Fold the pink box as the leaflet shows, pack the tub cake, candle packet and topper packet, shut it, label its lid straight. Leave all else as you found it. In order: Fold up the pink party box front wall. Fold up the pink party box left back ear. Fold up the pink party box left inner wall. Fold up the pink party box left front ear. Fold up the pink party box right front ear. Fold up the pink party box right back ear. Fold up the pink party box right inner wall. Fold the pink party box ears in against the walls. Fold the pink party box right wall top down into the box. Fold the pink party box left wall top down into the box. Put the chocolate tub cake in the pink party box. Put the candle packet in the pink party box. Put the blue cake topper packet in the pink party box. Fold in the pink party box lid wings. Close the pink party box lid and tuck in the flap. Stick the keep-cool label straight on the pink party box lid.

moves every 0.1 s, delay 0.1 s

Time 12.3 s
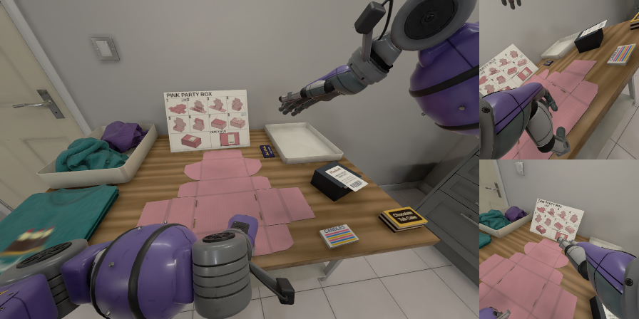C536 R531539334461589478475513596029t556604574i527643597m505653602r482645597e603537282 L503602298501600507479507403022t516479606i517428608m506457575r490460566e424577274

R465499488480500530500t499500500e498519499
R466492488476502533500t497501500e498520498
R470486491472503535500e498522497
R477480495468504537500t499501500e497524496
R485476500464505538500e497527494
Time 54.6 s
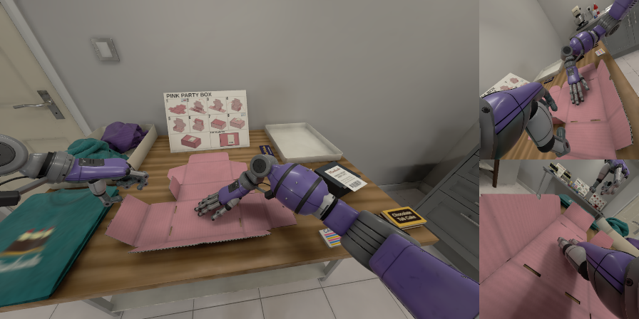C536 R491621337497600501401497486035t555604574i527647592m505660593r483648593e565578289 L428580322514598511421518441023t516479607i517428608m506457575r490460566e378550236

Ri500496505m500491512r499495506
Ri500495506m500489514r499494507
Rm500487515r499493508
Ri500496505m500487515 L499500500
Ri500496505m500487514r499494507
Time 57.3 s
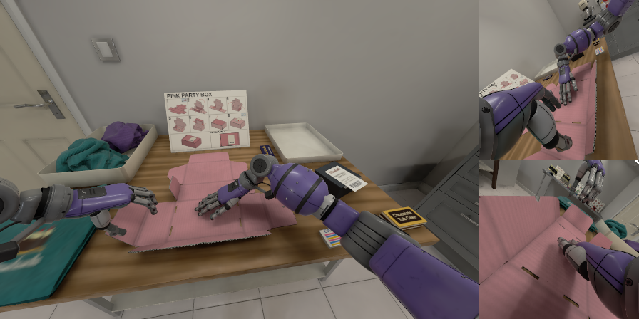C536 R490620337494600502401495485031t555604574i527643597m504656599r482644598e565578289 L436588307514598513428519433062t515490624i521414626m504412625r488413622e374544222

Rm501476521 L509511483500496500500i500498500m500501500r500501500
Rr500496504 L510512482500496499500
Ri499498502m501475521r500497504 L510511483501496499500i500499500
L510511483501496500500
Ri499499502m501474522r500497503 L508508487500497500500
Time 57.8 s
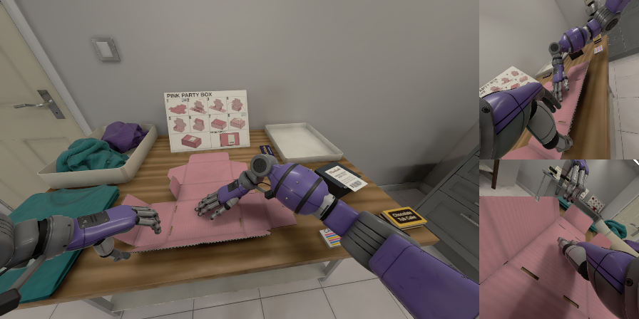C536 R490620337494600502401495485030t555604574i527643597m504655600r482644599e565578289 L441594297514598515434521428060t515490624i521416625m504416625r488415622e374539215

L504504494
Ri500499501m501474522
Ri500499500m501473522r500498502
Ri500500499
Ri500499501m501473523 L498503504503497498500
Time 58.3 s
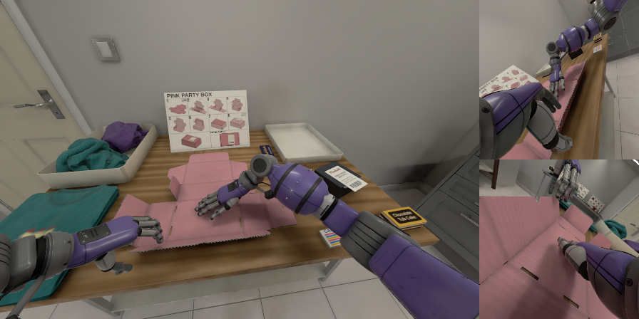C536 R490620337494600502401495485030t555604574i527643597m504655600r482644599e565578289 L444596293513598516436521426060t515490624i521416626m504416625r488415622e373538214

Rm501472523r500499502 L495507509508493495500
L494509510510492493500
Rm501471524 L496507508509493494500
Rm501470524r500496504 L496506508507494495500
Rr500495505 L496506507507494495500
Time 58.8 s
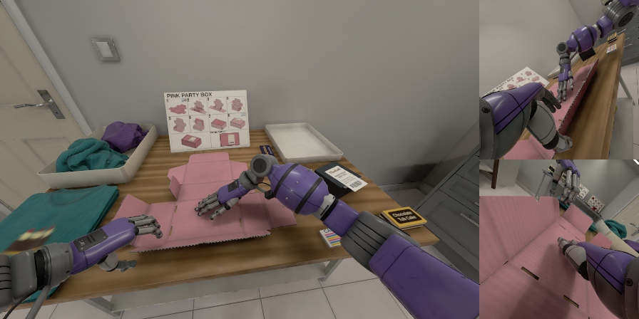C536 R490620337494600502401495486031t555604574i527643597m504655600r482644599e565578289 L442598297519594530446535423060t515490624i521416626m504416625r488415622e373536212

Rr500496504 L497507507507494496500
Rr500498501 L497507507507495496500
Ri499499501r500499500 L497506508507495495500
Rm501470524r499500500 L498504512506494495500
Rr500499501 L498500522505492497500
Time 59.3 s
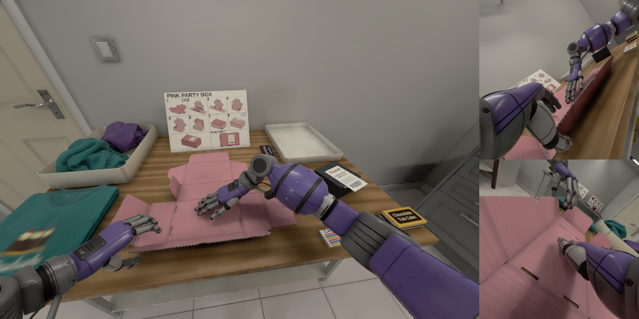C536 R490620337494600502401495486030t555604574i527643597m504655600r482644598e565578289 L440602301523586545459550424060t515490624i521416626m504416625r488415622e374541213

Rr500499501 L497498529501492499500e502517515
Rr499500500 L501497527495495502500
Rr500499501 L504496522491497504500
Rr500500501 L507496519488498505500
L510497518485499506500t500497500
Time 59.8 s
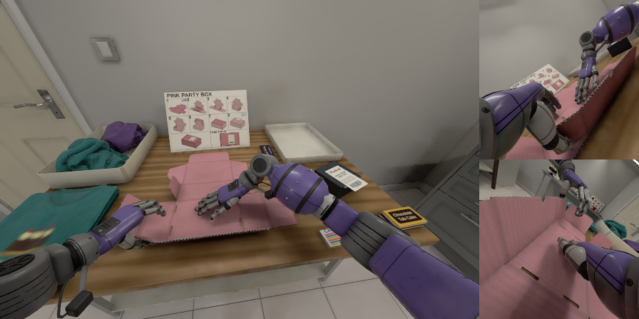C536 R490620337494600502401495486030t555604574i526643597m504655600r482644598e565578289 L440600313518588543467547418063t515493624i521416626m504416625r488415622e375546220

Rr500499500 L512499516484498506500t500496500
Ri500500501r500498502 L513500515484497506500
Rr500499500 L513502513485494505500t501495500
Rr500500499 L513503511486490504500t502496500
Ri500497503 L513504508488487503500t502496500
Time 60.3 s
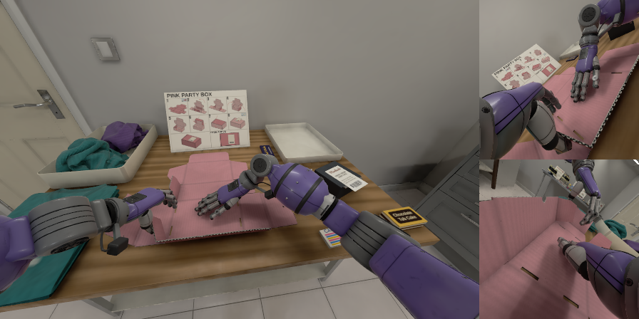C536 R490620337494600502401495486031t555604574i527644597m505655600r482644598e565578289 L446600320506598517468518407061t513492624i521416626m504416625r488415622e379550239

Ri500496504r500499501 L513505505490485503500
Ri500497503r500500501 L514506499492484502500t503497501
Ri500500499m500470524 L515508495495483501500e515509522
Ri500500499r500499501 L517512490497484500500
Rr500501500 L516515487499488499500t503499500
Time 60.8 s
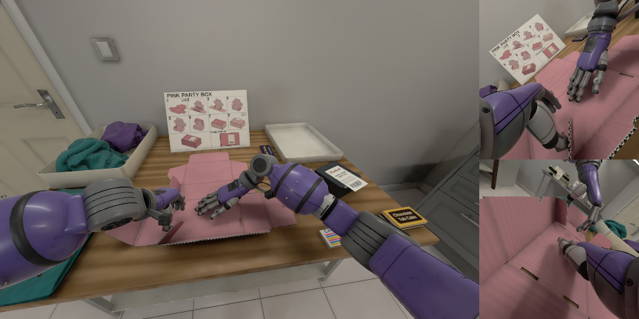C536 R490620337494600501401495486031t555604574i527643597m505655600r482645598e565578289 L453603319499600500497500400058t514488625i521416626m504416625r488415622e388556256

Ri500499502 L505500493500498499500t503501500
Ri500500501 L491477502500508500500
Ri500499502 L486469503500515500500t501503500
Ri500499501 L488473498500518500500t500503500
Ri500499500 L490477491500519500500t499503500
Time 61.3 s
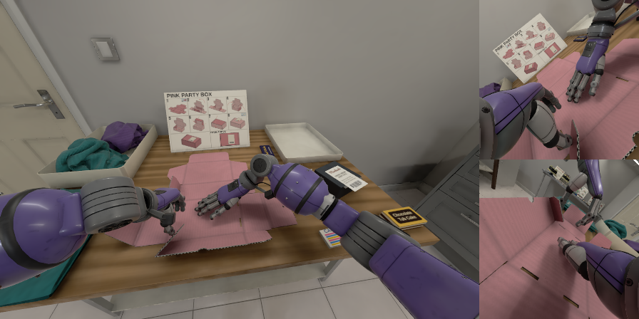C536 R490620337494600502401495486031t555604574i527644597m504655600r482645597e565578289 L453596316500600500487500401058t517489625i521416626m504416625r488415622e384551251

L492481486500519500500t498502500
R504514499i500499501 L492484486500519499500
R504511499i500498502 L491485488500519499500
R504501499 L486487500500518500500
R505489499i500500501 L480490514500516499500
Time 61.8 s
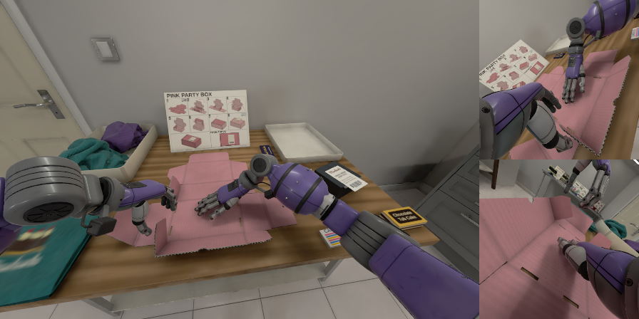C536 R490620337495600501401495486030t555604574i527643597m504655600r482645597e565578290 L448587310500600501456501410060t515491625i521416626m504416625r488415622e378544241

R504481500 L476491522501515498500
R503476500i500501499m501476515 L476491523502515499500
R505473499500503496500 L481494520501516500500e502495508
R507471498500506499500m500506496 L488498516500518501500e505499514
R511473496500509501500m500522486 L496502512500518501500e507504517
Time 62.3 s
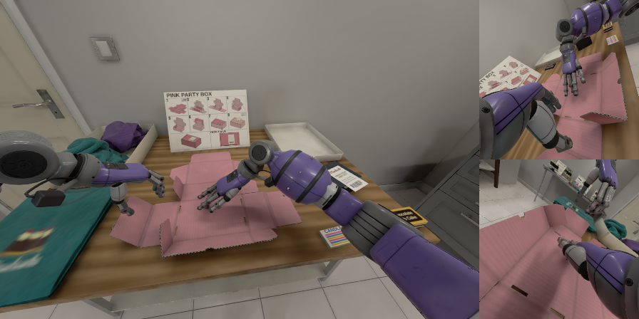C536 R492608336501600501401501487014t555604574i527643597m505623625r482645597e566573292 L437582319502600502431503427060t515491625i521416626m504416625r488415622e378541240

R514474495500511502500m500523484 L501506509499519501500e508505518
R516476494499512502500m500514489 L502508508499519502500
R515476494500512503500m500510491 L503507508499519503500
R515477494500512503500m500506493e523493494 L503507507499519502500
R516476494500513503500 L503506508499519502500
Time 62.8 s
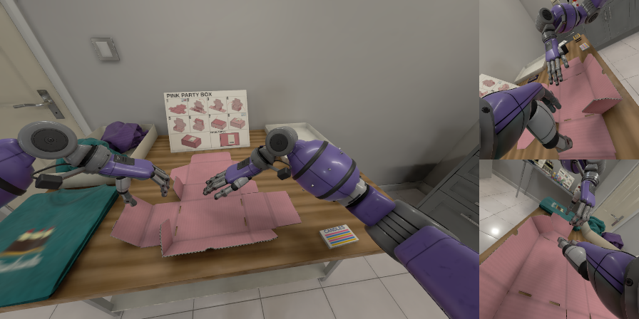C536 R498594333498600501400498507028t555604574i527643597m505650606r482645597e577571289 L437585324500600500410500456060t515491625i521416626m504416625r488415622e383544250

R515476494499512503500m500502497 L503507508500518502500
R514477495500511503500m500503496 L503506507500518502500
R510484496500508502500m500503496 L502505505499513502500
hold
hold
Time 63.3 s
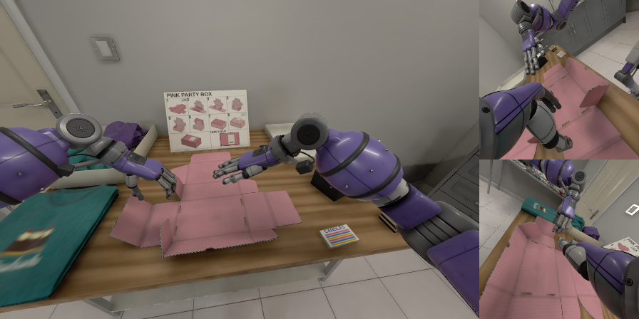C536 R506582330493600503404492528029t555604574i527643597m505651605r482645597e587567286 L438587328497600499401497487060t515491625i521416626m504416625r488415622e389546261

hold
hold
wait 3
L501500500
hold
hold
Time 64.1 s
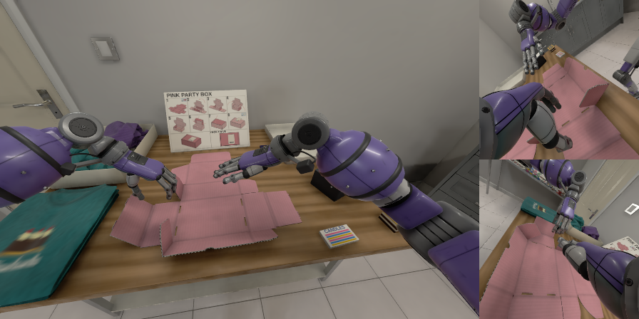C536 R506582330493600502404493528028t555604574i527643597m505651605r482645597e587567286 L438587328496600499401496487060t515491625i521416626m504416625r488415622e390546261

hold
Rt502499501i500499501
Rt516486509i499493508m500501499r500499501
Rt522459526i497482517m500488509r502491509
Rt505430542i495475520m499472517r503482515
Rt465413541i496476517m499461517r504471519
Rt445425523i498481510r503474514
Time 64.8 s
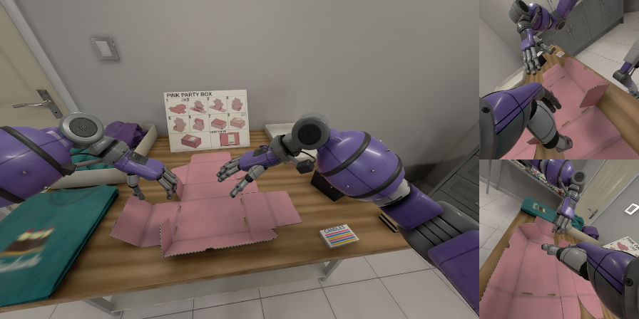C536 R506582330493600503404493528061t573550610i523622616m504630620r485631610e587567286 L439587328496600499401496487060t515491625i521416626m504416625r488415622e390546261

Rt455454506i499488506m500484503r502481508
Rt479478497
Rt491492498
Rt493498499 Lt502499500i500498500
Lt525485500i501489499m500492501r500497500
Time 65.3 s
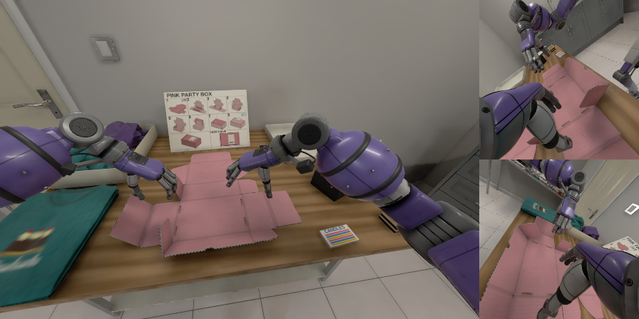C536 R506582330493600502404493528096t519488623i521606624m504607625r487607622e587567286 L439587328496600499401496487060t515491625i521416626m504416625r488415622e390546261

Rt497500500 Lt549462489i503466491m500474501r499488500
Lt551440471i504455481m500451492r497465494
Lt524430457i504460477m500449481r496451482
Lt491440459i503476481m500462478r496461481
Lt481466477i502488489r498478484
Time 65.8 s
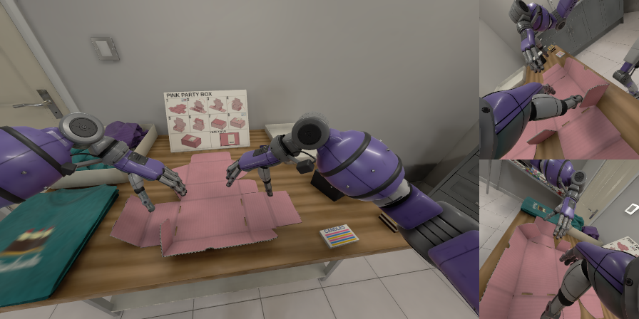C536 R506582330493600502404493528096t515488623i521606624m504607625r487607622e587567286 L439587328496600499401496487048t576430597i525369608m504367618r485379616e390546261

Lt485487493m500492492r499492492
Lt494497499r499496495
R501502497500501500500t500504501i500492501m500495500r500496500 L503503500
R503506490500504501500t500510501i500486501m500490500r500490500 L512512501
R505510483501505502500t500511501i500486501m500488500r500488500 L520520502r500499499
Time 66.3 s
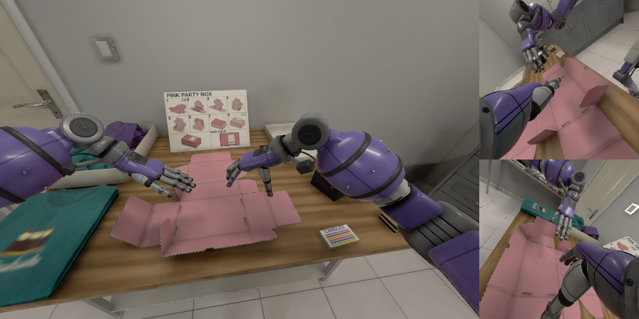C536 R506583329493600503405492530096t515490624i521600625m504603625r487604622e589568284 L440588328496600499401496487030t556396574i527357597m504347602r482356598e390547262

R506511481501506503500t500513500i500488500m500488500r500488500 L523523502501499500500
R506512481501506503500t500512500i500495500m500488500r500488500 L522523502e506508504
R505512481501506502500t500505500i500496500m500495500r500495500 L518522502500499500500e507507506
R505512482501506502500t500505500i500498500m500495500r500495500 L515522502e507509505
R506512481501505503500t500506500i500496500m500499500 L510523501e506510503
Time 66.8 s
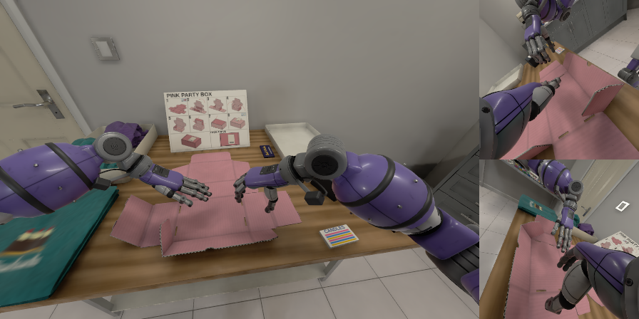C536 R509588320489599506409488539065t515507624i521586625m504587625r487587622e596571275 L450600329496600499401496486030t556396574i527357597m504347602r482355597e394551265

R506512481501505503500t500501500i500499500r500499500 L507522500
R505512481501506502500t499500500m500499500r500499500 L505522500
R505511481501506502500t500499500 L504522501
R504510484501505502500 L503521501
R503508487501504502500 L502519500
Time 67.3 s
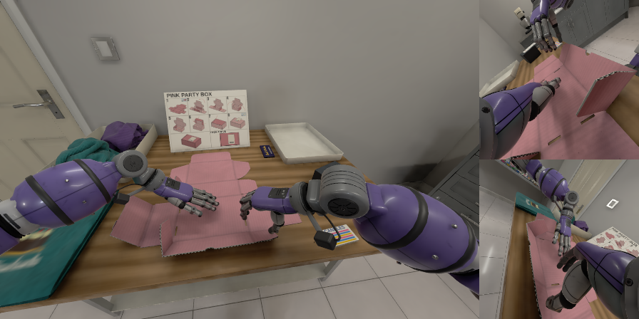C536 R512595310485598509414483549060t515509624i521584625m504585625r487585622e604573264 L454612330496600499401496485030t556396574i527357597m504347602r482355597e397557266

R503507489500503502500 L501518500
R503506490500503501500 L500517500
R503506491500503501500 L500519499m500502503
R503506493501502501500 L500520499i500501500m500503504
L501517498i500502502r500502503
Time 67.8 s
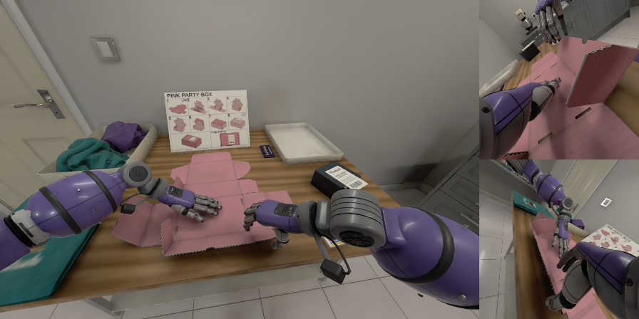C536 R513598304483598511418479554060t515509624i521584625m504585626r487585622e608573257 L455619330500600501401500485033t556396574i527355595m505341595r482353595e398561265

L501514498m499507509r500504505
Li499502503r500505506
Li499503504m499508510r500506507
Li499504505m499509511r500506507
Li499505506m499510513r500506507
R500501502 L500512498m499511514r500507508
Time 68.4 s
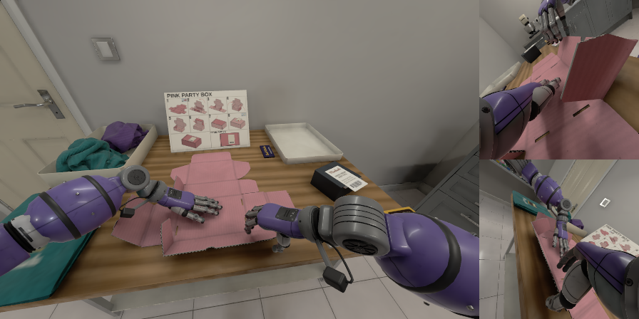C536 R513599303483598512419479554060t515509624i521584625m504585626r487585622e609573256 L455621331504600502401504485034t556396574i527354593m505341594r482352594e398563264

Li499505506m499512514r500507508
Li499505506m499512515r500508508
Li499505506m499513515r500508509
Li499505507m499516518
Li499505507m499517518
R502502504503503504500 Li499506507m499518518r500508508
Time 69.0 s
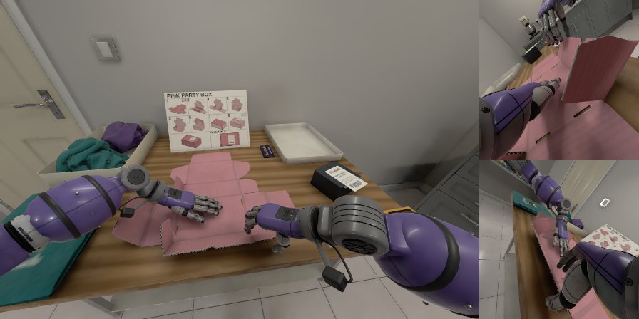C536 R513599303483598512419479554060t515509624i521584625m504585626r487585622e609573256 L455620331504600503401505486032t556396574i527355596m504343597r482355597e398563264

R503504507507506510500
R504505508510507512500 Lm499518517r501507507
R504505508511507512500 L497516498i500504504
R503505508511507513500 L497517498m500518517
R503506508511507513500
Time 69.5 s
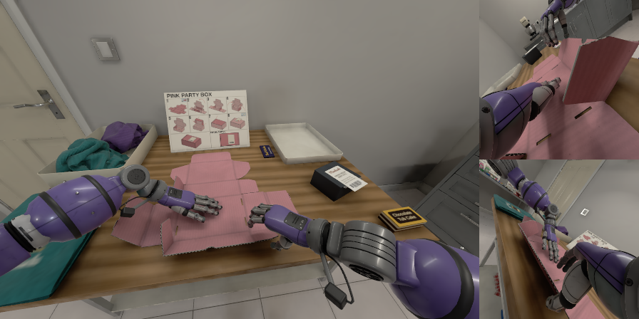C536 R515601307465588532433453557060t515509624i521584625m504585626r487585622e612575241 L456620331505600503401506486031t556396574i527357597m504344599r482356598e398563264

R504507507511508513500 L497517497i499505505
R504506508511508512500 Lm499519518
R500502516508508509500 L496517497
R496496525504509505500 Lm499520519r501505506
R492493527498507499500
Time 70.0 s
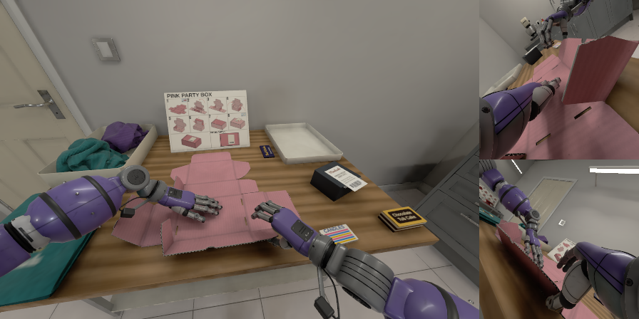C536 R515601315456574551452433557060t515509624i521584625m504585626r487585622e603588228 L456620331506600503401506486031t556396574i527357597m504344599r482356598e398563264

R489493522492504493500 Li499504505m499521519r501505506
R489494518489502491500 Lm499522520r501505505
R488495515487501490500 Lm499523521r501504505
R487497513485501489500t501503500
R487499510485501489500t501504500 Li499504504m499524521
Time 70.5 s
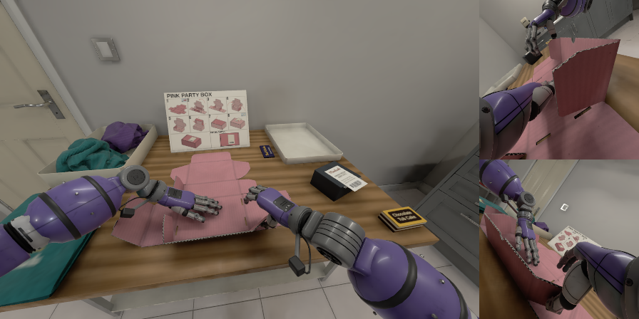C536 R510599323470588538447452569063t514506624i521584625m504585626r487584622e597591245 L456620331506600503401506486031t556396574i527356597m504344599r482355598e398563264

R487499509486503489500t502505500 Lm499525522r501505505
R487500509486504489500
R487502508486506491500 Li499504504m499526522r500504504
R487503507487509492500t503504501 Lm499526523
R487504505489512493500 Lm499527523r500504503
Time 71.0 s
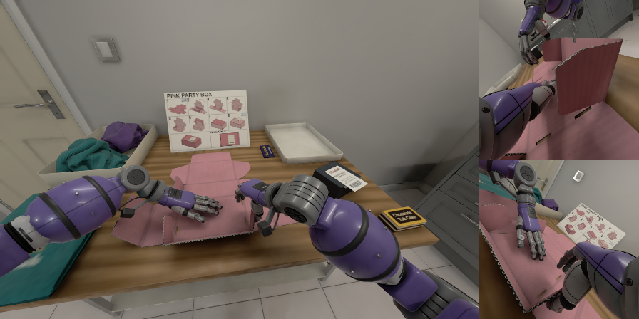C536 R504600326491599513448485584060t514510624i521584625m504585626r487584622e580591269 L456620331506600503401506486031t556396574i527357597m504345599r482356598e398563264

R486505503490514494500 Lr501504503
R486507499492515495500 Li499504504m500528523
R486510495494516497500t503502500
R486514490497516499500 Lm500529524
R487517486499512500500 Li499503504
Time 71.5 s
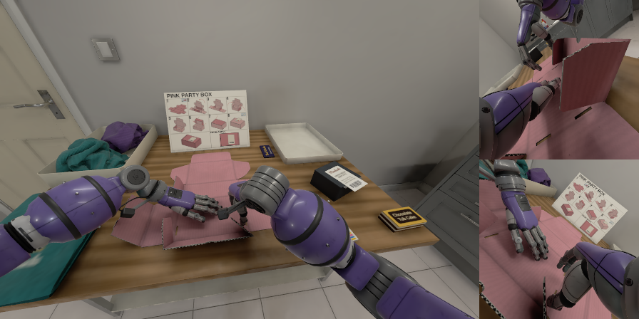C536 R497604324500600500472500596057t515512625i521584625m504585626r487585622e563594275 L456620331506600503401506486030t556396574i527357597m504345600r482357598e398563264

R497501490500502500500t503499500 Lm499529524
R508479498500492500500
R514471500500485500500t501497499 Lr501503503
R513475496500482500500t500497499e520486509 Lm500530524
R512481491500482500500t499497500
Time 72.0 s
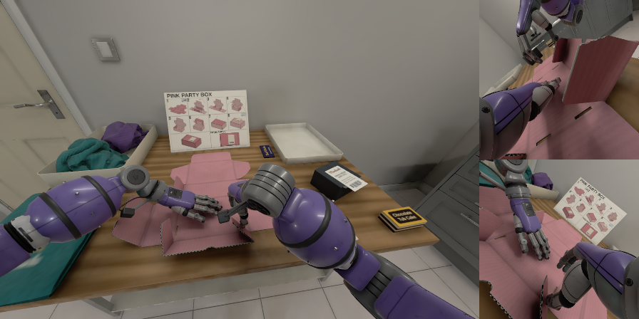C536 R499596320500600501461499592058t517511624i521584625m504585626r487584622e565592276 L456620331506600503401506486030t556396574i527357598m504345600r483357598e398563264

R512484487499482500500t498498500 Li499503503r500502503
R511486485499482500500 Lm499530524
R511487487500482500500t499500500 Lm499531524r500502504
R514487505500482500500 Lr501503504
R517486528500482501500 Li499502503r501503503
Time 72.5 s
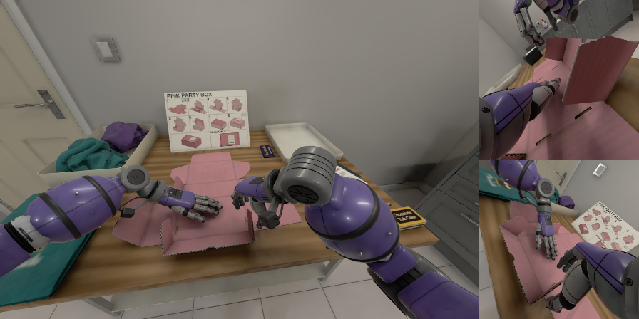C536 R506588313500600501432499574061t515509624i521584625m504585626r487584622e576587277 L456620331506600503401506486030t556396574i527357598m504345600r482356599e398563264

R519485543500482502500 Lr501501501
R520486546501483502500 Lr501502502
R514491532501489502500 Li499504503
R506496514 L496518497i499504504m500530524
R500500503 Li499502502r500502501
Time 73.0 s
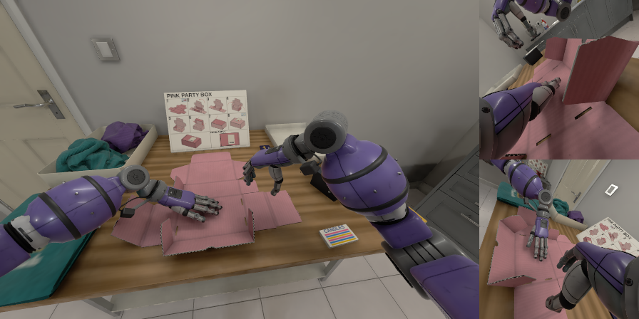C536 R514581331496600502415496552061t515509624i521584625m504585626r487584622e582578282 L456620331506600503401507486030t556396574i527358598m504345600r483356599e398563264

Li500501501r500501501
hold
hold
R499502501
R498503502
Lr500501501
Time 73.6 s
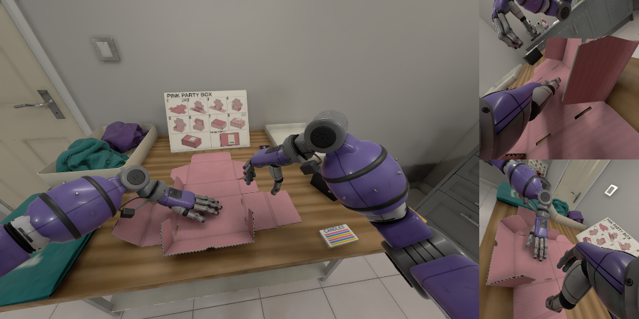C536 R514581331497600502415496553061t515509624i521584625m504585626r487584622e582578282 L456620331506600503401506486030t556396574i527357597m505345600r482356598e398563264

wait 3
Rt500496501i499505501m500490497r500497499 Lm499531524
Rt500489501i497513501m501471483r500481492
Rt500483500i495517499m502464465r502460472 Li499501501r500500501
Rt500484498i496514497m502474460r503463455
Rm501488472r503480457 Lr501500500
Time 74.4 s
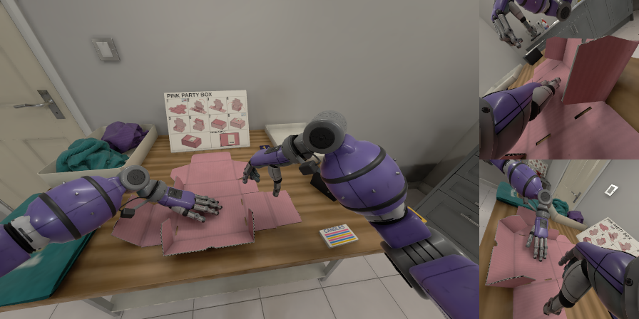C536 R514581331497600502415496553064t515498625i518598626m505555606r487560610e582578282 L456620331506600503401506486031t556396574i527357597m504345600r482355598e398563264

Ri499503499 Li499501502
Rm500499493
Rr500500497 Lr500500499
R500503505500499500500t500504501i499495501 Li500501501
R501508514500496500500t500509501i500489501
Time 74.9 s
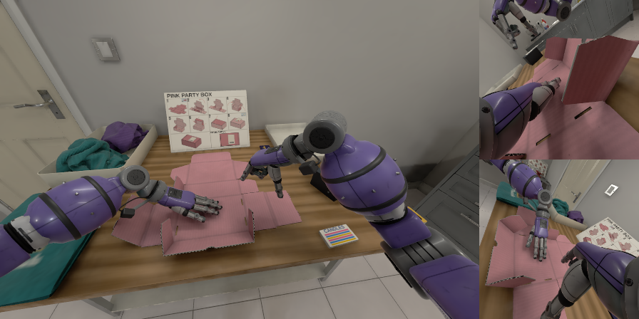C536 R514581331497600502415496553071t515488623i515605624m506544575r490540567e582578282 L456620331506600504401506486031t556396574i526356597m504345600r483356598e398563264

R501512522500493500500t500512501i500489501 Lr500500498
R501513525500492501500t500511499i500488495 Lr500500498
R500513525500492501500t500511493i500487487 Lr500500498
R500513525501492500500t500512487i501487483 Lr500499497
R500513525501493500500t500511484i501490488 Lr500499496
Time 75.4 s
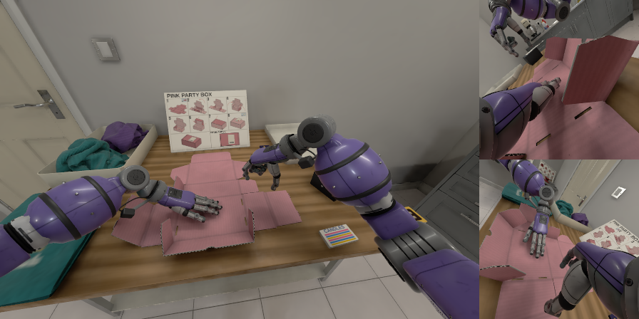C536 R514587343495600502409495541041t515507620i515582616m506544575r490540566e578577285 L456620331506600504401506486031t556396574i527356597m504345600r483356598e398563264

R501513524500493501500t501509489i501497495 Li500502501r500498495
R501513524500492501500i500497499 Lr500497494
R501513525501492501500i500497500 Li500502502m499531525r500500499
R501513525501493501500t500502499i500499500 Li500503503r500502503
R501514525501493500500t500507498i501495498m500500498r500500498
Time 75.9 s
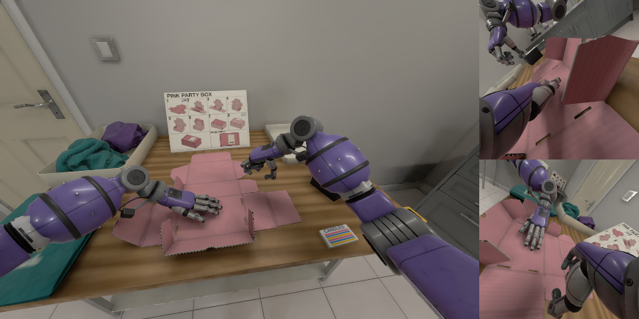C536 R515593354494600502404494528026t516518607i516574608m506544575r490540566e573574290 L456620331506600503401506486031t556396574i527356596m504345599r482353593e398563264

R500513522501493500500t500503500i500499500m500500499r500500499 Lr500502504
R500513518500495500500t500503499i500496499m500500499
R500514513500497500500t500497501i500501501m500500501r500500501 Li500502503r500499500
R499515506t500499501 Lr500500501
R499516502
